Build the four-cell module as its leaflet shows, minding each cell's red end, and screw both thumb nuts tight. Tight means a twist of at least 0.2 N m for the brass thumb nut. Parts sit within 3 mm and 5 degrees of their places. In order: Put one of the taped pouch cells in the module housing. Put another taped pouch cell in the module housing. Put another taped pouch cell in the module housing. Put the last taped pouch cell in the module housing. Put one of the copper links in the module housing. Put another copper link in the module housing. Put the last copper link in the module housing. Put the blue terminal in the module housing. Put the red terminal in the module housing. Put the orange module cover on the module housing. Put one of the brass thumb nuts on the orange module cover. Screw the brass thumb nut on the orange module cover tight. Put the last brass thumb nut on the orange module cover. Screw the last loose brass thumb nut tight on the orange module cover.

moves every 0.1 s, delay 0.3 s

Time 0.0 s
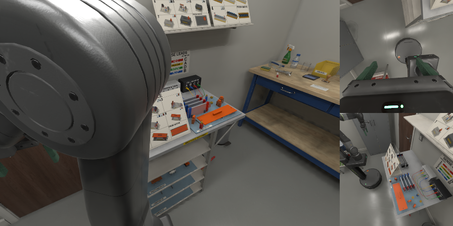C536 R404596318500600500593500537110e486514281

hold
R501497505500502500500
R503493513500504500491
R505492527500509500500
R506493541500514500476
R507495550500517500500
R508497554500518500464
R509498555501518500500
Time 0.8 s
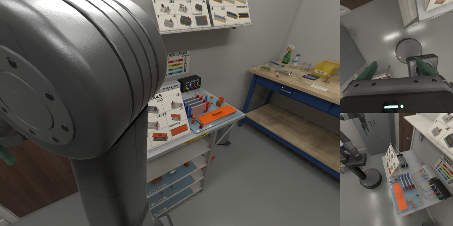C536 R406593327500600500596500527110e484513281

R509499555501519500486
R509499555501519500500
R509500555501519499487
R509501555501519499500
R509501555500518500490
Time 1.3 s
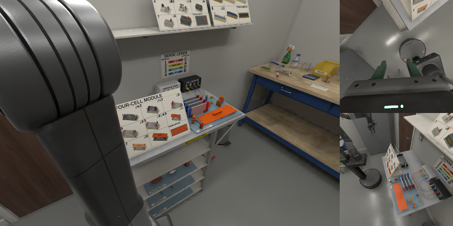C536 R410592356499600499600501493056e472514287

R509501555501518500500
R509502554501519500493
R509503554501519500500
R509503554501519500500
R509504554501518500500
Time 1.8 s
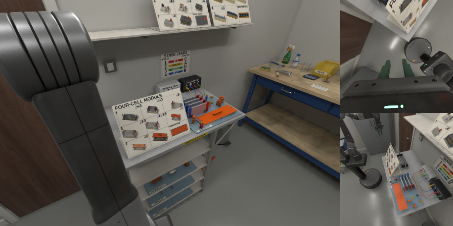C536 R415593386500600500591500459026e460517305

R509504553501518500500
R509505553500519500500
R509506552500518500500
R508508544501515500500
R506508533501512500500
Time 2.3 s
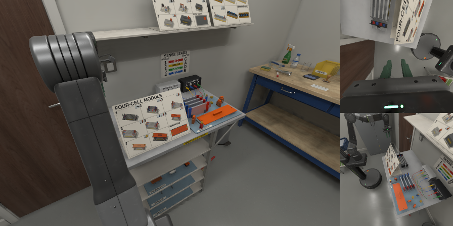C536 R419595416500600500571500429026e452527327

R504506520501508500500
R502505510501504500500
R501503504
hold
hold
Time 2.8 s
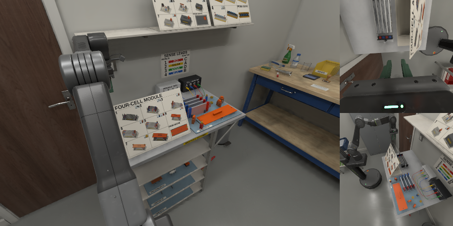C536 R423599435500600500552500415026e448540346

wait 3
R500499498
hold
R501499498
hold
hold
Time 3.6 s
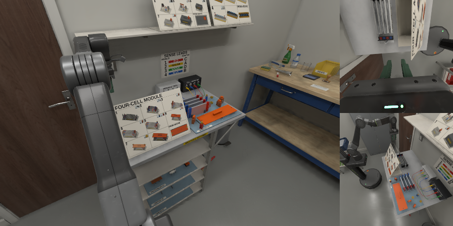C536 R422600436500600500552500415026e448541347

R501498499
R506493497
R513488495
R526486492
R538488489
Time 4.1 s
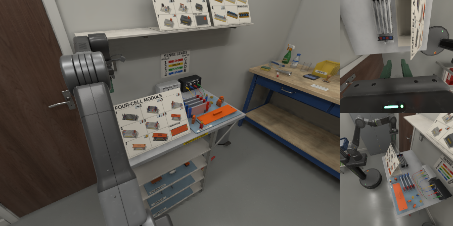C536 R423599436500600500552500415026e448541346

R544493487
R542500487
R531506490
R518509494
R508507497
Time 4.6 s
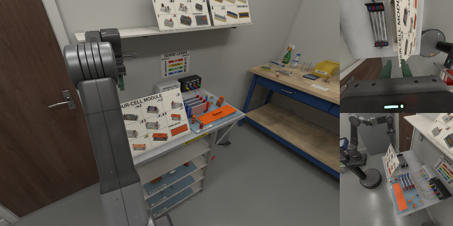C536 R440594431500600500552500415026e456533341

hold
hold
hold
B500498501
B501493502
B503485505
